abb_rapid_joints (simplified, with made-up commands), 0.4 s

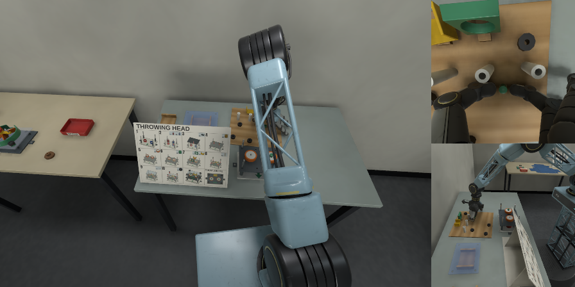R joints -4 58 -27 92 42 31 66, 797 -198 831, 13 -5 -99, -38 -93 0, 24, tips 0 -25 157, 30 125 157, 0 22 159, -30 122 159. Torso joints 569. Base. Camera 15 194 1714, 61 -8 -79, -12 -99 0
MoveAbsJ [-3.6,58.1,-26.6,91.7,42.2,31.5,66.5], v10, fine, tool0;
g_MoveTo 24.2;
Set_thumb [0.0,-25.1,157.3];
Set_index [30.3,124.6,156.6];
Set_middle [0.0,22.3,159.3];
Set_ring [-30.3,122.2,159.2];
Set_torso [569.0];
Set_base [0.0,0.0,0.0];

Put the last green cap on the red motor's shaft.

MoveAbsJ [-3.7,58.0,-26.7,91.8,42.1,31.6,66.6], v10, fine, tool0;
g_MoveTo 16.4;
Set_thumb [0.0,-21.0,158.0];
Set_index [30.3,124.7,156.5];
Set_middle [0.0,18.5,160.1];
Set_ring [-30.3,124.8,156.9];
